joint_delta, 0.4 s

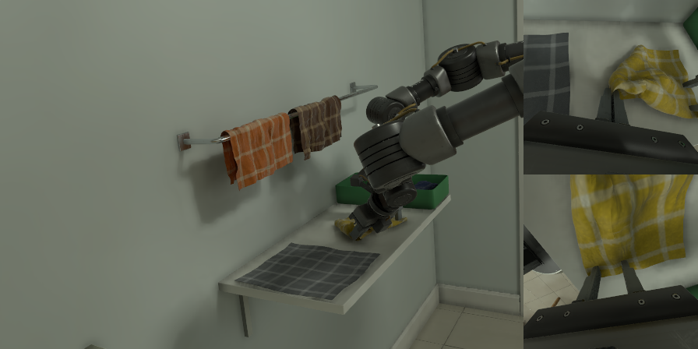R joints 83 4 -114 56 -66 8 67, 609 -113 839, 0 0 -100, 98 -20 0, 38. L joints 68 21 -101 89 -25 -46 109, 633 58 842, 66 -25 -71, -36 -93 0, 2. Torso joints 784. Base. Camera 41 1253 1339, 57 -79 -23, -82 -56 -12

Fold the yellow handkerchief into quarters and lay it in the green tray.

R498498499496502500498500 L500500500500500500500498 B500500500
